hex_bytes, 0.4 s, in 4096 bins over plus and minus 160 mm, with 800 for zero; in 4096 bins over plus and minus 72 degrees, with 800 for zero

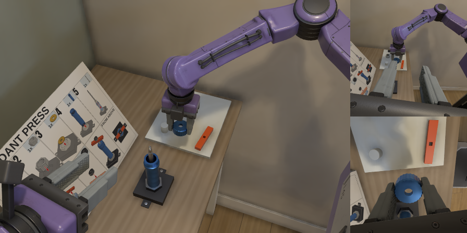R 11 753 635, 0 100 0, 96 0 -28, 45. L -121 431 278, 46 31 84, 88 0 -48, 42. Base. Camera 871, 0 74 67, 100 1 0

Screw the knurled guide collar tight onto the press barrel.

64976B6228037F62A69488008008008008008008E2800800800
